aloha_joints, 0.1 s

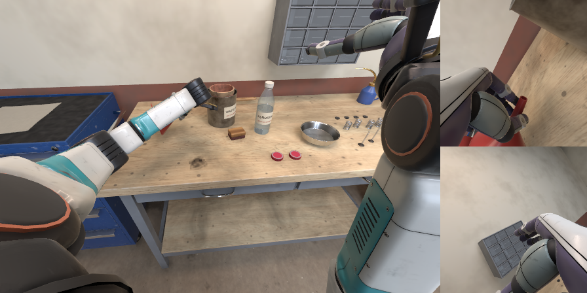R joints 38 -17 -30 132 -11 -71 72, 477 109 426, 53 84 -11, 79 -44 43, 93, tips 15 -10 122, 21 103 119, 4 105 123, -13 105 119, -28 102 98. L joints 35 55 -20 86 3 -92 46, 518 611 87, -19 44 -88, -60 -76 -25, 8, tips 20 -34 122, 24 -59 122, 4 -57 121, -8 -29 64, -17 -31 56. Torso joints 434. Camera 109 55 454, 60 49 -63, 64 -77 0
[0.612, 0.962, -0.342, 1.507, 0.048, -1.614, 0.798, 0.09, 0.020, -0.034, 0.122, 0.024, -0.059, 0.122, 0.004, -0.057, 0.121, -0.008, -0.029, 0.064, -0.017, -0.031, 0.056, 0.660, -0.299, -0.529, 2.298, -0.187, -1.240, 1.254, 1.00, 0.015, -0.010, 0.122, 0.021, 0.103, 0.119, 0.004, 0.105, 0.123, -0.013, 0.105, 0.119, -0.028, 0.102, 0.098, 0.434]

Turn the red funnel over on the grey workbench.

[0.627, 0.950, -0.412, 1.513, 0.034, -1.667, 0.701, 0.00, 0.021, -0.067, 0.105, 0.021, -0.046, 0.117, 0.005, -0.046, 0.116, -0.008, -0.029, 0.063, -0.016, -0.031, 0.057, 0.660, -0.299, -0.529, 2.298, -0.186, -1.240, 1.254, 1.00, 0.015, -0.010, 0.122, 0.021, 0.103, 0.119, 0.004, 0.105, 0.123, -0.013, 0.105, 0.119, -0.028, 0.101, 0.098, 0.434]
